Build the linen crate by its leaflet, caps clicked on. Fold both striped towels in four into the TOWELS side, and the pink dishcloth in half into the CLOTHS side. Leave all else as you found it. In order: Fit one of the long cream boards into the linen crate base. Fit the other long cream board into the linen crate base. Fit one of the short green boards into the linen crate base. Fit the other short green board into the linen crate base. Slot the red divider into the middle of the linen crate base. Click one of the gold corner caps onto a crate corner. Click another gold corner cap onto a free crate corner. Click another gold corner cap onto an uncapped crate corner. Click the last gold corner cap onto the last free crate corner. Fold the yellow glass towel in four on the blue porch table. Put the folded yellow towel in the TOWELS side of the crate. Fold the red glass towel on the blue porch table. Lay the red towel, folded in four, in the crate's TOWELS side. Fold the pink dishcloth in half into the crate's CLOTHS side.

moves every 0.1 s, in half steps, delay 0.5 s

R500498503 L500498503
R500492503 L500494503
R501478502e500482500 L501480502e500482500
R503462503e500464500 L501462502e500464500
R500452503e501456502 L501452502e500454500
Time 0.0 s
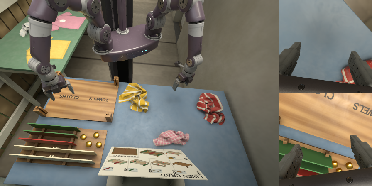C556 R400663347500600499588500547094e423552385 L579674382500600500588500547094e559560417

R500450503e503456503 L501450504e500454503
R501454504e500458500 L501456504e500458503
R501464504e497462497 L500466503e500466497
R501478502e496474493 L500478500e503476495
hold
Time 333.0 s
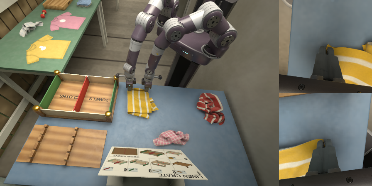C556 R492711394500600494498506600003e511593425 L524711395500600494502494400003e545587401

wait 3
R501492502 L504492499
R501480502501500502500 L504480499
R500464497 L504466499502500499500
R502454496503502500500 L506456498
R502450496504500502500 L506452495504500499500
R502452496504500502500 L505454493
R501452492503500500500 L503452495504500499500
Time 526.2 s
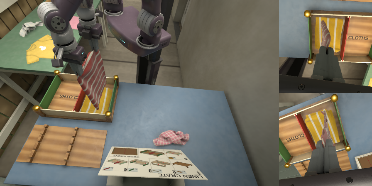C556 R449612388500600500598500480005e455514443 L440610344500600500402500519003e486519383

hold
hold
hold
L500498503
hold
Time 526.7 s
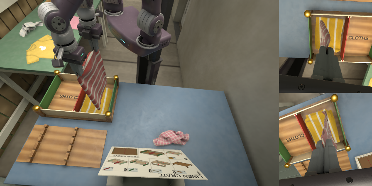C556 R449612388500600500598500480005e455514443 L440610344500600500402500519003e486519383

hold
R490500504500498500500 L493500504500498500500
R476504505 L483504505
R463506506500496500500 L470506505500496500500
R454506506500494500500e492502499 L463508506500494500500e471508491
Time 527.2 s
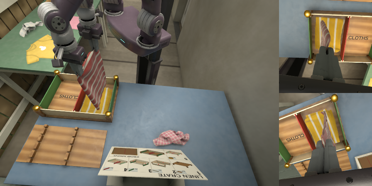C556 R449612388500600500598500480005e455514443 L440610344500600500402500519003e486519383

R453508507500492500500e479504494 L461510505498492501500
R451508508500492500500e478504493 L463510506498492501500
R453508507500494500500e478506493 L463508506498494501500
R454510506500494503500e478510493 L466510506500494500500
R454512506500494503500e478510493 L466512506500494500500
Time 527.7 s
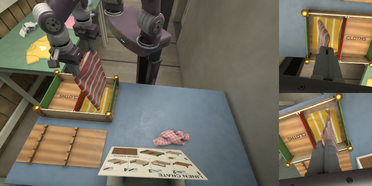C556 R441614388500600500599500484005e452515442 L434612344500600501401500516003e481521382

R456514507500494500500e476512491 L464514505498496501500e468514491
R457516506500496500500e476512491 L463516503498496501500e467512489
R459516504498496501500e476514491 L464516505500496500500e468518491
R469512504e482510495 L473512505e475518493
R481508506e488508495 L483508505498498501500e483510496
